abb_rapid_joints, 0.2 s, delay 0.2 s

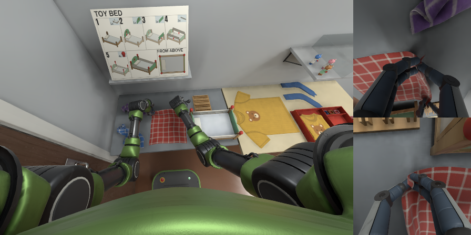R joints -23 18 71 -27 -53 -157, 618 -71 39, 5 -20 -98, -100 -8 -3, 0, tips 0 -8 146, 12 4 147, -12 4 147. L joints -2 8 86 19 -52 163, 596 154 52, 5 -14 -99, 96 -26 8, 0, tips 0 19 143, 12 7 143, -12 7 143. Torso joints 667. Base. Camera 99 -3 893, 47 -3 -88, -6 -100 0
T_ROB_R: MoveAbsJ [-22.6,17.8,70.7,-26.7,-52.6,-156.7], vmax, fine, tool0;
T_ROB_R: g_MoveTo 0.0;
T_ROB_R: Set_thumb [0.0,-8.1,145.6];
T_ROB_R: Set_index [11.5,3.8,147.4];
T_ROB_R: Set_middle [-11.5,3.8,147.2];
T_ROB_L: MoveAbsJ [-2.2,8.1,85.7,18.7,-51.8,163.3], vmax, fine, tool0;
T_ROB_L: g_MoveTo 0.0;
T_ROB_L: Set_thumb [0.0,19.4,142.7];
T_ROB_L: Set_index [11.5,7.2,142.8];
T_ROB_L: Set_middle [-11.5,7.3,142.9];
Set_torso [666.6];
Set_base [0.0,0.0,0.0];

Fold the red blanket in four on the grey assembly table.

T_ROB_R: MoveAbsJ [-28.8,12.2,79.9,-40.1,-56.8,-152.4], vmax, fine, tool0;
T_ROB_R: g_MoveTo 0.4;
T_ROB_R: Set_thumb [0.0,13.5,134.0];
T_ROB_R: Set_index [11.5,-16.1,137.5];
T_ROB_R: Set_middle [-11.5,-13.5,138.4];
T_ROB_L: MoveAbsJ [1.5,-0.2,97.6,29.2,-51.7,157.6], vmax, fine, tool0;
T_ROB_L: Set_thumb [0.0,7.1,138.3];
T_ROB_L: Set_index [11.5,15.1,138.3];
T_ROB_L: Set_middle [-11.5,15.2,137.7];
